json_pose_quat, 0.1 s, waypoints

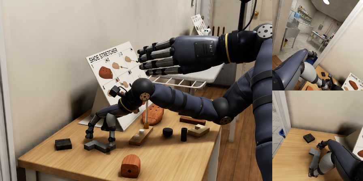R 662 -267 34, 26 26 -93, 71 -71 0, 86, tips 15 -4 125, 24 97 126, 7 97 125, -10 40 66, -22 39 59. L 497 -3 371, 42 -83 -36, -90 -43 -7, 96, tips 15 12 123, 21 -106 124, 4 -106 125, -13 -107 122, -28 -104 102. Base. Camera 600 750 518, -5 -95 -30, -100 5 2
{"right": {"position": [0.662, -0.267, 0.034], "rotation": [0.071, -0.907, -0.377, -0.172], "gripper": 0.086, "thumb": [0.015, -0.004, 0.125], "index": [0.024, 0.097, 0.126], "middle": [0.007, 0.097, 0.125], "ring": [-0.010, 0.040, 0.066], "little": [-0.022, 0.039, 0.059]}, "left": {"position": [0.497, -0.003, 0.371], "rotation": [0.276, 0.687, -0.458, 0.492], "gripper": 0.096, "thumb": [0.015, 0.012, 0.123], "index": [0.021, -0.106, 0.124], "middle": [0.004, -0.106, 0.125], "ring": [-0.013, -0.107, 0.122], "little": [-0.028, -0.104, 0.102]}, "base": [0.000, 0.000, 0.000]}

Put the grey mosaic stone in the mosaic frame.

{"right": {"position": [0.662, -0.267, 0.021], "index": [0.024, 0.098, 0.126], "ring": [-0.010, 0.040, 0.065], "little": [-0.021, 0.039, 0.059]}, "base": [0.001, 0.000, 0.000]}
